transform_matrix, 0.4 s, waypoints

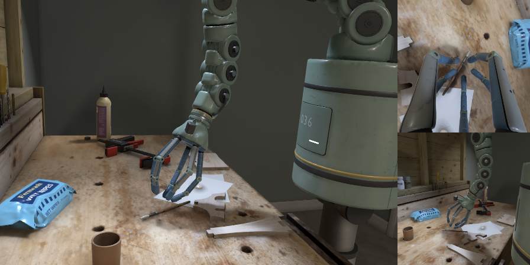R 502 -45 52, 46 26 -85, 24 -96 -16, 39, tips 0 -26 192, 25 -8 191, 15 21 192, -15 21 191, -25 -8 192. Camera 653 711 387, -28 -93 -22, -96 28 6
matrix: 0.853 0.241 0.464 0.502 0.128 -0.956 0.262 -0.045 0.507 -0.165 -0.846 0.052; gripper: 0.039; thumb: 0.000 -0.026 0.192; index: 0.025 -0.008 0.191; middle: 0.015 0.021 0.192; ring: -0.015 0.021 0.191; little: -0.025 -0.008 0.192

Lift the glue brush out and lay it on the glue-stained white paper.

matrix: 0.854 0.231 0.466 0.497 0.118 -0.959 0.259 -0.048 0.506 -0.166 -0.846 0.020; gripper: 0.024; thumb: 0.000 -0.020 0.192; index: 0.019 -0.006 0.191; middle: 0.012 0.016 0.192; ring: -0.013 0.017 0.192; little: -0.019 -0.006 0.191
